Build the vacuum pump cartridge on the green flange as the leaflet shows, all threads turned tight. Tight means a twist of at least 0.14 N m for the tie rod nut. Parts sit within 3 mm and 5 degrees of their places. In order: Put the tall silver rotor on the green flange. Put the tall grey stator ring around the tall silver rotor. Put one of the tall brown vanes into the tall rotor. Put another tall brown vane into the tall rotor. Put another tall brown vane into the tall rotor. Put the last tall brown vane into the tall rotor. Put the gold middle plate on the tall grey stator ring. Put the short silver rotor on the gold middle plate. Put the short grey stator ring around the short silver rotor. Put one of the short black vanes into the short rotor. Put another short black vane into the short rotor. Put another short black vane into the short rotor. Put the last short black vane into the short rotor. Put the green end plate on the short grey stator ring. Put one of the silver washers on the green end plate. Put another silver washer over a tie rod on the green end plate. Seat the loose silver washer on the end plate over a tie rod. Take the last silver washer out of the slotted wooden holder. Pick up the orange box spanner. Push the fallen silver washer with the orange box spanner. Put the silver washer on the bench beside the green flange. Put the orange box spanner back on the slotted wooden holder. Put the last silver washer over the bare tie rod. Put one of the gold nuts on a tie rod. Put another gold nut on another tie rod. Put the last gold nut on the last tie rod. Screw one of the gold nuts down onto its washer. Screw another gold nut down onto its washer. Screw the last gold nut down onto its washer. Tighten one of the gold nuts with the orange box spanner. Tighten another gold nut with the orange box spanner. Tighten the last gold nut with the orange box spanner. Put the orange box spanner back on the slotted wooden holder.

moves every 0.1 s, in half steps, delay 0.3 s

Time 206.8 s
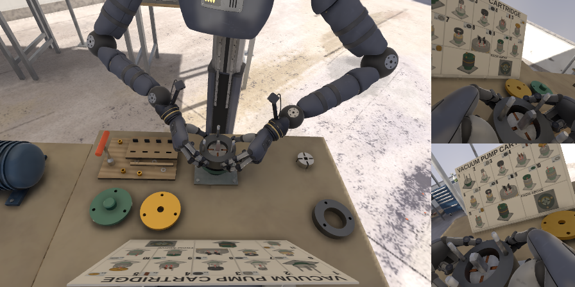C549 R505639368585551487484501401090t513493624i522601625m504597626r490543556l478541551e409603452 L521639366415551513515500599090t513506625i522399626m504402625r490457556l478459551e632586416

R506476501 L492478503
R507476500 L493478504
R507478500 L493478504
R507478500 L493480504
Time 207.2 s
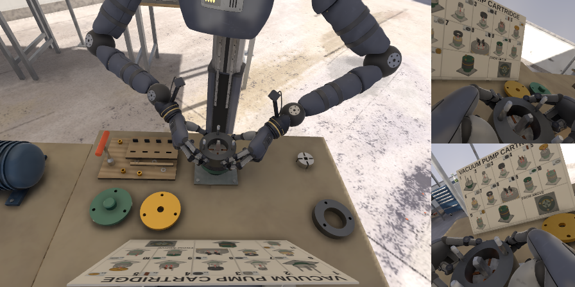C549 R505637368585551487484501401090t513493624i522601625m504597626r490543556l478541551e408603452 L521636366415551513515500599090t513506625i522399626m504403625r490457556l478459551e633584414

R507480500 L493482504
R507482500 L492484503
L492486503
hold
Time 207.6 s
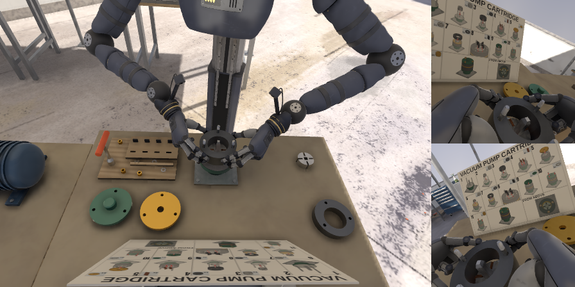C549 R505635368585551487484501401090t513493624i522601625m504597626r490543556l478541551e408602451 L521634366415551513515500599090t513506625i522399626m504403625r490457556l478459551e634582413

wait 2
R508488502 L493490504t505477503i500511502m501511500
R510486500 L495492503t499500500i500499500m500500501
R512486499 L499494503t500501500i500499500m500499500
R512484499 L504496502t501502500i501498500m500497500
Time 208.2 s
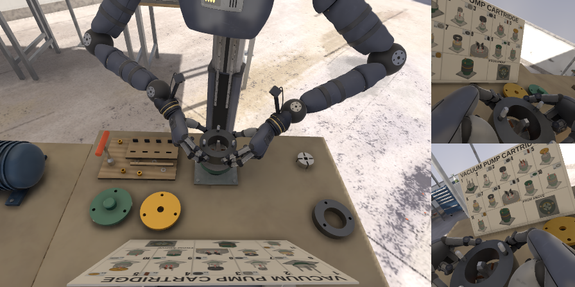C549 R505634368585551487484501401090t513493624i522601625m504597626r490543556l478541551e408602451 L521634366415551512514500599090t513506625i522399626m504403625r490457556l478459551e634582413

L513500501t502502500i500498500m500497500
R513482498 L519504499
L525506495500498500500m501496500r500500501l500500501
Rt512549498m502478498 L529508493501496502500t501502500i501499500m502495500r500502503l500501504
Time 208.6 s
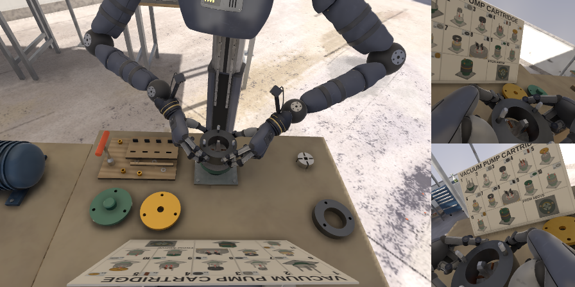C549 R505635368585551487484501401090t512494624i521600625m503597626r490543556l478541551e408602451 L522634366414550513515500599096t512509624i522396625m503400626r490457556l478459551e634582415

L532514486500488507500t502502500i502499500r500501503l500501503
Rt506549498 L535518481500480510500t502502500m502498500r500502506l501502505
L539518479501474512500r500501504l501500503
L538520474501472512500r500500504l500499503
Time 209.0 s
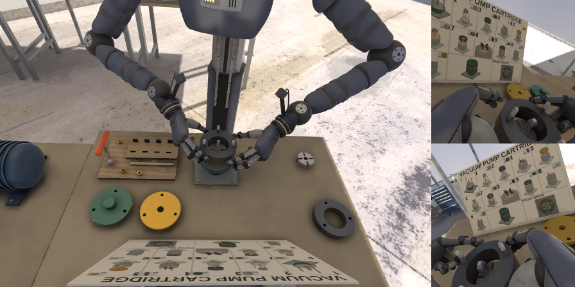C549 R505635368585552486483501401090t511494624i521600625m503597626r490543556l478541551e408602451 L526635364414549511513500599096t513511623i522395624m504395626r490458558l478459553e635584421

R512480499 L526524475501474512500r500500502l500500502
L515522475498478511500r500500502
L505520479498482508500r500500502
Rt511549498 L500518486499484506500r500500502l501500501
